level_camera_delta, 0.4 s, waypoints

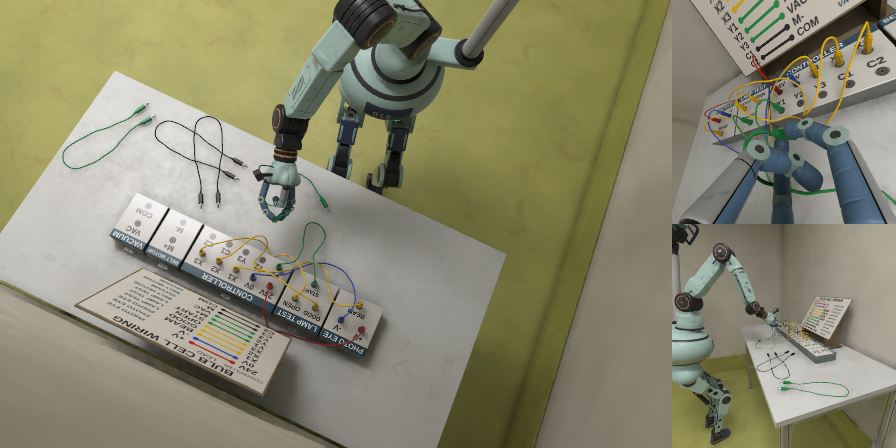R 1 1384 453, -10 54 -84, -30 79 54, 17, tips 0 28 100, 11 2 142, -11 3 142. Base. Camera 1531, 11 95 30, 99 -11 0

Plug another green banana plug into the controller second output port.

R488510481490533462485t500500501i487499493m513498493
